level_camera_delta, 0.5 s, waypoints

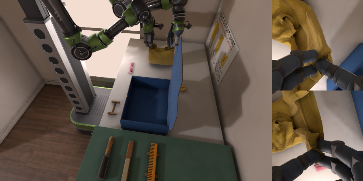R 78 520 797, 15 99 -5, -40 2 -91, 0, tips 0 -5 142, 12 8 145, -12 6 144. L 195 520 783, -14 99 3, 26 6 -96, 0, tips 0 6 141, 12 -8 144, -12 -7 144. Base. Camera 730, -1 76 65, 100 2 0

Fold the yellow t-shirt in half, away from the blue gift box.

R510526559507491495500t500517491i500483492m500486493 L511525559500500500500t500484491i500514493m500514493 B500500500
